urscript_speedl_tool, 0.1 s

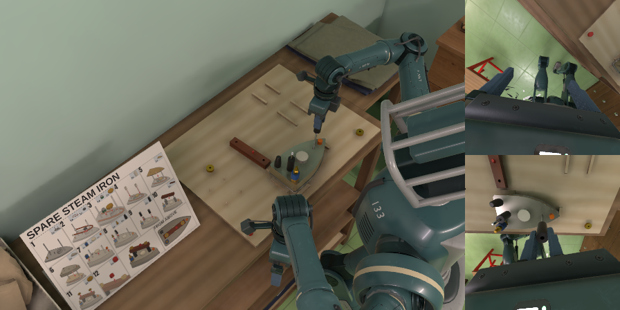R 261 1171 1025, 1 100 0, 50 -1 87, 20. L 117 1095 543, 0 100 0, 30 0 95, 110. Base. Camera 1361, 0 79 61, 100 0 0

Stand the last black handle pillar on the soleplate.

speedl(in_tool([0.000, -0.003, 0.050, 0.00, 0.00, 0.00]), a=5) # right
rq_move(217) # right
speedl(in_tool([0.000, 0.000, 0.000, 0.00, 0.00, 0.00]), a=5) # left
rq_move(0) # left
set_base([0.000, 0.000, 0.00])
